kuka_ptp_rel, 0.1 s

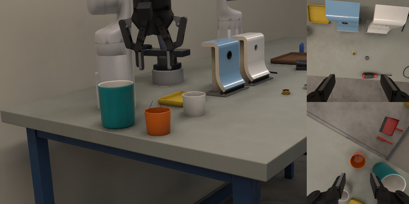R joints -40 8 -8 132 2 41 -35, 280 -468 957, 0 0 -100, -91 -42 0, 50. L joints 45 22 -3 84 1 73 133, 376 -5 1078, 0 0 -100, 0 100 0, 85. Camera 824 -1249 1092, -56 79 -23, 82 57 -5

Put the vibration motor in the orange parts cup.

END
